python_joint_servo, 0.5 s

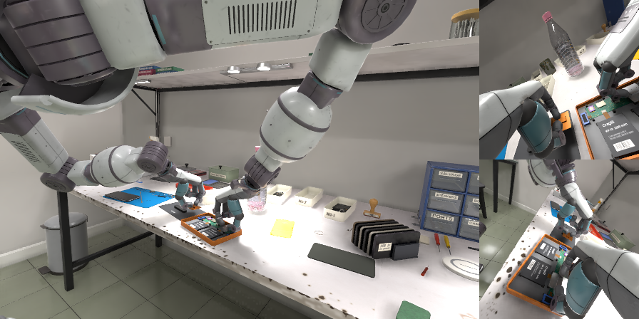R joints -33 123 14 122 -38 6 110, 497 -261 10, -5 3 -100, 39 92 1, 12, tips 24 35 134, 26 79 136, 9 56 80. L joints 64 27 -73 127 1 -90 68, 542 -84 35, 15 -5 -99, -97 19 -15, 0, tips 24 -45 133, 27 -72 137, 9 -56 79. Torso joints 429. Base. Camera -151 -627 362, 88 45 -16, 46 -89 4
right.servo_j([-0.584, 2.147, 0.251, 2.135, -0.668, 0.097, 1.923])
right.gripper.move(0.012)
right.move_thumb(0.024, 0.035, 0.134)
right.move_index(0.026, 0.079, 0.136)
right.move_middle(0.009, 0.056, 0.080)
left.servo_j([1.123, 0.467, -1.275, 2.220, 0.026, -1.579, 1.181])
left.gripper.move(0.000)
left.move_thumb(0.024, -0.045, 0.133)
left.move_index(0.027, -0.072, 0.137)
left.move_middle(0.009, -0.056, 0.079)
torso.move(0.429)
base.move(0.000, 0.000, 0.000)

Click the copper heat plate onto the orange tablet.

right.servo_j([-0.494, 2.123, 0.203, 2.163, -0.731, 0.131, 1.995])
right.gripper.move(0.011)
right.move_thumb(0.024, 0.036, 0.134)
right.move_index(0.026, 0.080, 0.136)
right.move_middle(0.009, 0.054, 0.088)
left.servo_j([1.122, 0.460, -1.277, 2.217, 0.022, -1.582, 1.182])
left.move_thumb(0.024, -0.051, 0.131)
left.move_index(0.028, -0.065, 0.133)
